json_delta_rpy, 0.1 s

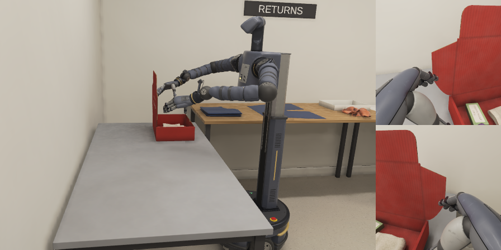R 567 -258 202, 24 61 -76, 97 -10 22, 96, tips 15 -12 123, 21 105 125, 4 106 125, -13 107 122, -28 103 103. L 584 205 202, 20 -62 -76, -97 -4 -22, 96, tips 15 12 123, 21 -104 125, 4 -106 125, -13 -107 122, -28 -105 102. Base. Camera 882 1978 586, -20 -95 -25, -98 20 3

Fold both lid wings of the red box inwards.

{"right": {"position": {"x": 1.8, "y": -3.9, "z": -0.1}, "rotation": {"roll": 2.1, "pitch": 1.2, "yaw": -3.3}}, "left": {"position": {"x": 2.4, "y": 4.1, "z": 0.0}, "rotation": {"roll": -2.1, "pitch": 1.3, "yaw": 3.1}}}
